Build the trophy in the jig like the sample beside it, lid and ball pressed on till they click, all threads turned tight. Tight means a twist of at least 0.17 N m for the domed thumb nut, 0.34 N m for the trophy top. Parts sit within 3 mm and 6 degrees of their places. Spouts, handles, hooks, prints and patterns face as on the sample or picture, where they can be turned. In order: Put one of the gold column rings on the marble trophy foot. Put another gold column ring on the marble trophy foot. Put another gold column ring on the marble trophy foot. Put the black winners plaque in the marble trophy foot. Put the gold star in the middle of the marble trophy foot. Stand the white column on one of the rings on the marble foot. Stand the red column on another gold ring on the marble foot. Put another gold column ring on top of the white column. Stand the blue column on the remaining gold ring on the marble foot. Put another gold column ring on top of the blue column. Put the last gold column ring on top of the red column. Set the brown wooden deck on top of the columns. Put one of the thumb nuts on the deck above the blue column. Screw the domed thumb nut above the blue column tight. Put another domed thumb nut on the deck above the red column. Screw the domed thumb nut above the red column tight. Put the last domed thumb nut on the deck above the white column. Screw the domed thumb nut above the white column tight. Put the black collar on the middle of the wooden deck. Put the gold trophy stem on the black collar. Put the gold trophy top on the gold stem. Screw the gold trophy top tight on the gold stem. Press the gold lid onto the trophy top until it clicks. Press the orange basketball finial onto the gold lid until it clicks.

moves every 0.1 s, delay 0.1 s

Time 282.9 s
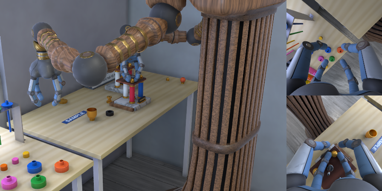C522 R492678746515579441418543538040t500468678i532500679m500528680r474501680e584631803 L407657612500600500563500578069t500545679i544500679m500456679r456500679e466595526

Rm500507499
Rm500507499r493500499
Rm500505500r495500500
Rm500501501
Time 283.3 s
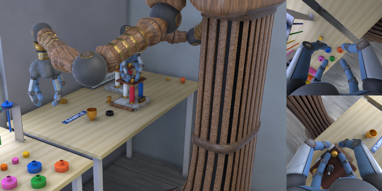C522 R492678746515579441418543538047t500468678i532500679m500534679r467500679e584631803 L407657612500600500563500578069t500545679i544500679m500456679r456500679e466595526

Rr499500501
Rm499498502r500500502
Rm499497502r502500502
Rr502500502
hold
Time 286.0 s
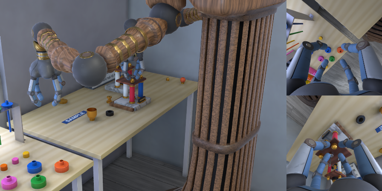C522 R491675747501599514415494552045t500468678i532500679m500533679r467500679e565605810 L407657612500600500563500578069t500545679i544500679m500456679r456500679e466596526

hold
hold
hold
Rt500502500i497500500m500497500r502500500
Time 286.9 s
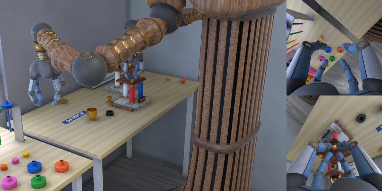C522 R491675747501599515415493552021t500480679i520500679m500521679r479500679e564605810 L407657612500600500563500578069t500545679i544500679m500456679r456500679e466596526

Rt500512493i481500489m500481489r519500489
Rt500504501i497500500m500497500r504500500
Rt500506498i490500496m500490496r509500496
Rt500498500i500500501m500499500r500500501
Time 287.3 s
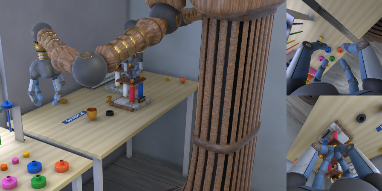C522 R491675747501599515415493552006t500487678i512500677m500512677r488500677e564605810 L407657612500600500563500578069t500545679i544500679m500456679r456500679e466596526

Rt500500501i502500502m500501502r499500502
R502500500t500502500i499500500m500499500r500501500
Rt500505498i495500497m500495497r505501497
Rt500501500i499500500m500499500r500501500
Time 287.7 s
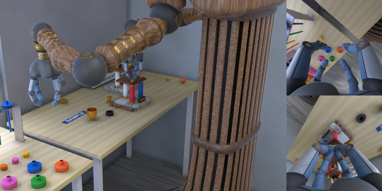C522 R491675747501599515415493552006t500487678i512500678m500512678r487500678e564605810 L407657612500600500563500578069t500545679i544500679m500456679r456500679e466596526

R501500500t500501500i497500499m500497499r502500500
R501501500
Rt500500501i501500501m500500501r499500501e498497500
Rr500500501
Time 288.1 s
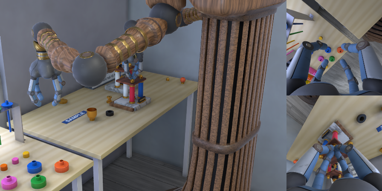C522 R491676747501599515415493552006t500487679i512500678m500512678r488500678e564605810 L407657612500600500563500578069t500545679i544500679m500456679r456500679e466596526

R501500501t500501500
Rm500500499
R502500500
R502500500500499500500
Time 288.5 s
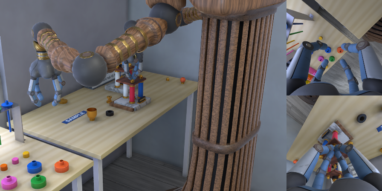C522 R491676747501599515415493552007t500487679i513500679m500513679r487500679e564604810 L407657612500600500563500578069t500545679i544500679m500456679r456500679e466595526

R501500500500487498500
R501499500500472496500
R501499500500461494500e493478504
R502499500500454493500
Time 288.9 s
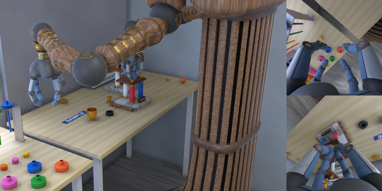C522 R491676747501599516402498517007t500487679i513500679m500514679r487500679e562599811 L407657612500600500563500578069t500545679i544500679m500456679r456500679e466595526

R501499500499452492500e492475503
R501499500499451492500
R502499500499451492500e492476501
R502500500499451492500
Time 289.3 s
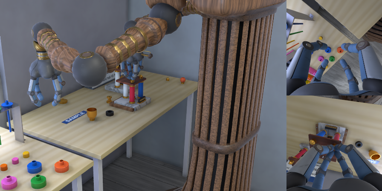C522 R491676747501599516416509446007t500487679i513500679m500514679r487500679e559588812 L407657612500600500563500578069t500545679i544500679m500456679r456500679e466596526

R502499500499451492500e493478500
R501499501499451493500
R501499500499452493500
R502499500500452492500e491481497
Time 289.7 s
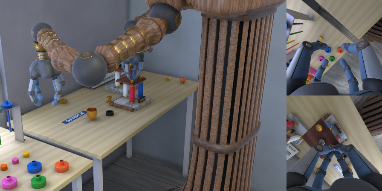C522 R491676747501599515476515404007t500487679i513500679m500514679r487500679e557579812 L407657612500600500563500578069t500545679i544500679m500456679r456500679e466596526

R502499501500451492500
R501500500499451493500e492480497
R501500500499452493500
R501498500500453493500
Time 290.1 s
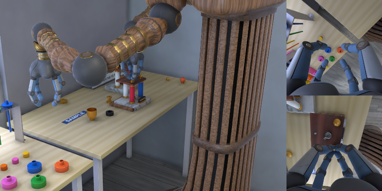C522 R491676747501599516548513413007t500487679i513500679m500514679r487500679e553570811 L407657612500600500563500578069t500545679i544500679m500456679r456500679e466596526

R502498500500453492500
R502500500499453492500e493484496
R501500500499453493500
R501499500499453493500
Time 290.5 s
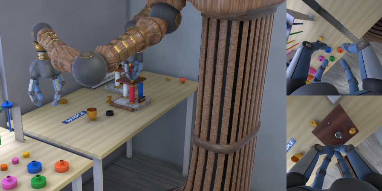C522 R491676747501599516594505467007t500487679i513500679m500514679r487500679e551563809 L407657612500600500563500578069t500545679i544500679m500456679r456500679e466595526

R502500500499453493500
R501499501500454493500e494486495
R502499500500454493500
R501499500499456493500
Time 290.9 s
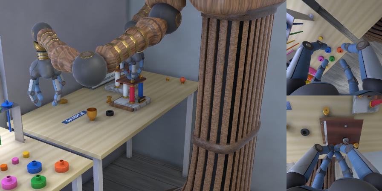C522 R491676747501599516593494536007t500487679i513500679m500514679r487500679e549558807 L407657612500600500563500578069t500545679i544500679m500456679r456500679e466596526

R501499500499461494500e495490496
R501503501500474496500
R502507501
R502508500500509501500
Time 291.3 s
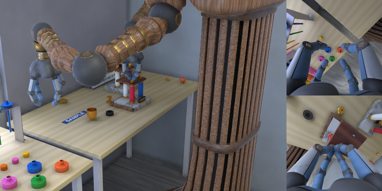C522 R491678747501599516571488569007t500487679i513500679m500514679r487500679e547556806 L407657612500600500563500578069t500545679i544500679m500456679r456500679e466595526

R501504500500525504500
R502503500500537506500m500499500e503515503
R502503500500545507500
R502503500500548508500e504515504
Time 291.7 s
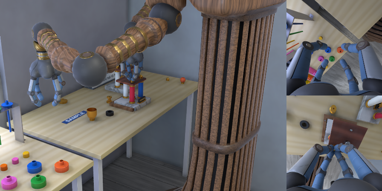C522 R491678747501599516596495527007t500487679i513500679m501513679r488500679e549561808 L407657612500600500563500578069t500545679i544500679m500456679r456500679e466596526

R502503500500549508500i499500499m499499500
R502504500500549508500
R502504500501549508500m498499500e505521504
R502504500501549508500t500502499i498502499m498499501e504519503
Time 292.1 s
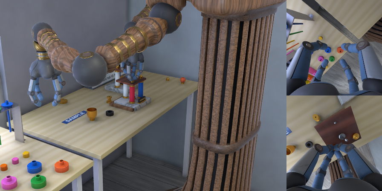C522 R491678747501599516590506456007t500486680i514498679m502512678r487499679e551567810 L407657612500600500563500578069t500545679i544500679m500456679r456500679e466596526

R502504500500548508500i498503499r500500499e505518503
R501504501500548508500t500503498m497501501r500501499
R501504501501549508500
R502504501501549508500t500504498i497504499m497502502
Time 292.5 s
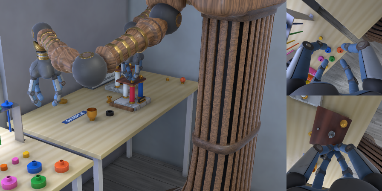C522 R491678747501599516537514408005t500486679i514499679m501510678r487500679e554575811 L407657612500600500563500578069t500545679i544500679m500456679r456500679e466596526

R502504501501549508500m497503502e505522501
R502504501501550508500r501500500e505520501
R502504501501550508500t500504498m498504502e506522501
R502504500500551508500e506526499
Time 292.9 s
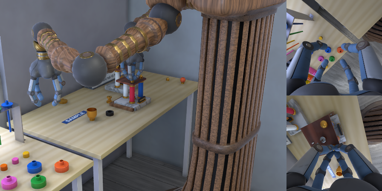C522 R491678747501599516465515408004t500487679i512500679m499511678r486500679e557583812 L407657612500600500563500578069t500545679i544500679m500456679r456500679e466596526

R502504500500551508500m499504503e507527499
R502504500501551508500i499503500m499505503e506527498
R502504500501551508500m500505503e506528497
R502504500501551508500i500501500e507528497
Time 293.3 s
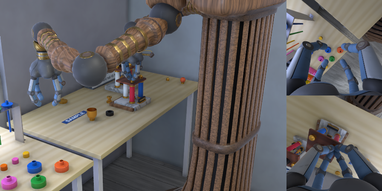C522 R491678747501599515410507458004t500488678i511501678m498512679r485500680e561594811 L407657612500600500563500578069t500545679i544500679m500456679r456500679e466596526

R502504501501551508500t500502499m501504502e507529496
R501503501501551508500t500501500i502500501e507531494
R502503501501551508500t500499501m501500500r503499499
R502503500501551509500i502499501m501499499e507530492
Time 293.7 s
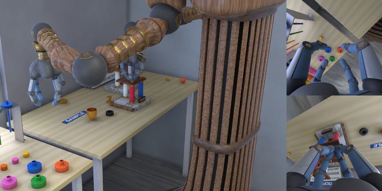C522 R491678747501599516403498522007t500489678i511501678m499516681r485501680e563603810 L407657612500600500563500578069t500545679i544500679m500456679r456500679e466596526

R502503500501552509500m501497498r503499499
R502503500501552509500t500498501i502499502e507533489
R502503500500553508500i502499502m501497498r503498498
R502503500500553508500t500498501m500496498r503497498e507534485
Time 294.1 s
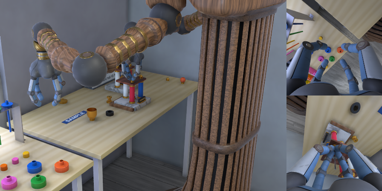C522 R491678747501599515455487588007t500488679i511501678m500515680r487502679e568620805 L407657612500600500563500578069t500545679i544500679m500456679r456500679e466596526

R502503500501553509500i503499502
R502503500501553509500i503499502r503497499e506532482
R502503500501547507500m500496498e501513492
R502503500501539506500m499496498r502497500e496491504
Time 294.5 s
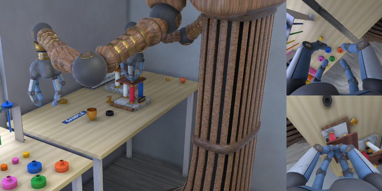C522 R491678747501599516529485594008t500486679i513500680m501514679r488501678e570630800 L407657612500600500563500578069t500545679i544500679m500456679r456500679e466596526

R501503500500524504500r501497500e497488506
Rt500501499m498496498r501496500
Rr500496500
Ri500500499
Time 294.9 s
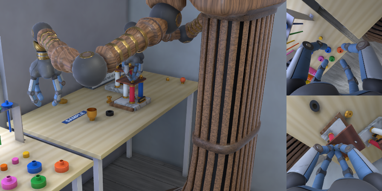C522 R491678747501599516548486586007t500486679i514500680m501513679r489501678e569627801 L407657612500600500563500578069t500545679i544500679m500456679r456500679e466596526

hold
R501502500t500501500m497496498r499496501
R501498500i499500500e497493503
R501494500500498500500e494482509
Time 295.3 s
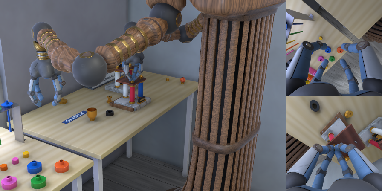C522 R491677747501599515548486586007t500486679i514500679m500512679r488499679e569626802 L407657612500600500563500578069t500545679i544500679m500456679r456500679e466596526

R501495500500486498500r499499501e492472512
R502497500500473496500m501501500r500501500e493471512
R502498500499462494500m501501501r500502500
R502499500499455493500e493473509
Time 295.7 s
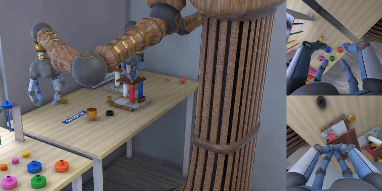C522 R491676747501599516513484598006t500486680i514500679m500512678r487499679e566615807 L407657612500600500563500578069t500545679i544500679m500456679r456500679e466596526

R501499501499452492500m500501500
R501500501499451492500e492471507
R501499500499450492500
R502499500499450492500e492472505
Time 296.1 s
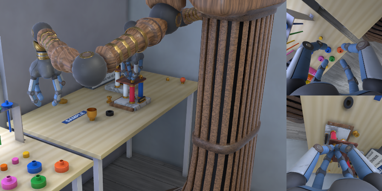C522 R491676747501599516450487585007t500486679i514500679m500513679r487500679e564605810 L407657612500600500563500578069t500545679i544500679m500456679r456500679e466596526

R501499500499451492500
R501499500499451492500e492474503
R501500500499451492500
R502500501499454493500
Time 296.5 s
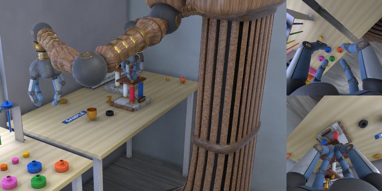C522 R491676747501599516402498518007t500487679i514500679m500513679r487500679e560590812 L407657612500600500563500578069t500545679i544500679m500456679r456500679e466595526

R502499500499457493500e498492501
R502499500499456493500
R501499500499453493500e493482499
R501499500500452493500
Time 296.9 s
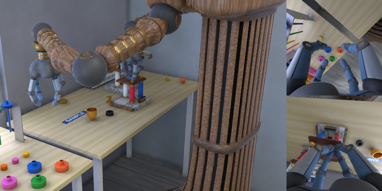C522 R491676747501599516413508452007t500487679i514500679m500513679r487500679e558584812 L407657612500600500563500578069t500545679i544500679m500456679r456500679e466596526

R501499500500452492500
R501500500499452492500e492480498
R501500500499453493500
R502499501499453493500
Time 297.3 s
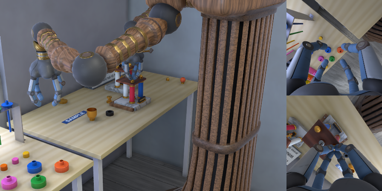C522 R491676747501599516468515406007t500487679i514500679m500513679r487500679e555576811 L407657612500600500563500578069t500545679i544500679m500456679r456500679e466596526

R502499500500453492500e493483498
R502499500500453492500
R501499500499453493500e493482496
R501500500499452493500
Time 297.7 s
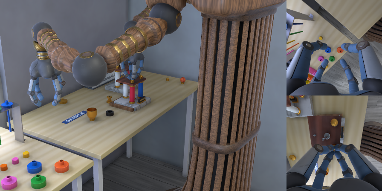C522 R491676747501599516531515406007t500487679i514500679m500513679r487500679e553570810 L407657612500600500563500578069t500545679i544500679m500456679r456500679e466596526

R501499500499452493500
R502499500500453493500
R502499501500453493500e493485495
R501499501499453492500
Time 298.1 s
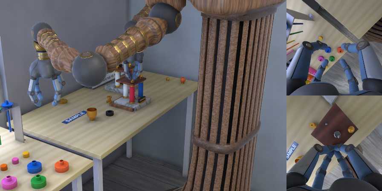C522 R491676747501599516586507450007t500487679i514500679m500513679r487500679e551564809 L407657612500600500563500578069t500545679i544500679m500456679r456500679e466595526

R501499500499453492500
R502500500499453493500e495489495
R501499500500452493500
R501499500500454493500
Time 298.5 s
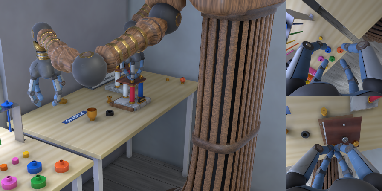C522 R491676747501599516596495529007t500487679i514500679m500513679r487500679e548556806 L407657612500600500563500578069t500545679i544500679m500456679r456500679e466596526

R502499500499459493500e495490495
R502501500499467495500
R501505500500482498500
R501508500500500500500
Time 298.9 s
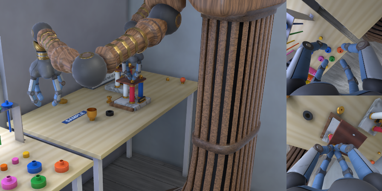C522 R491677747500599516571488569007t500487679i514500679m500513679r487500679e546553805 L407657612500600500563500578069t500545679i544500679m500456679r456500679e466596526

R502506500500518503500
R502503501500532505500e502511503
R502503501500542507500i499501499r501500499
R502503500500547508500t500501499
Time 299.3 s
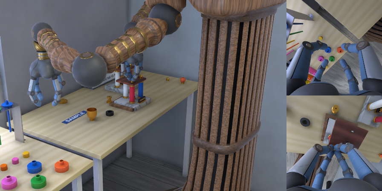C522 R491678747501599516594494535007t500486679i513499679m501513678r487500679e548557806 L407657612500600500563500578069t500545679i544500679m500456679r456500679e466596526

R502503500500548508500m499499501e503515504
R502503501500548508500
R502503500500549508500t500502499
R501504500500549508500i498503499m498500501e505520504
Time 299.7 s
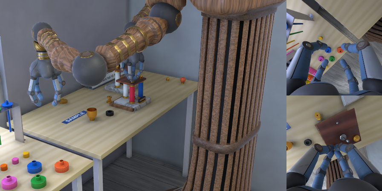C522 R491678747501599516593505464006t500486679i514499679m502511678r487500679e550563809 L407657612500600500563500578069t500545679i544500679m500456679r456500679e466595526

R501504501500548508500i497503500e505519503
R501504501501548508500t500503499m497502502e504519503
R502504501501549508500e504520503
R501504501500549508500i498503499m497503502e504519502
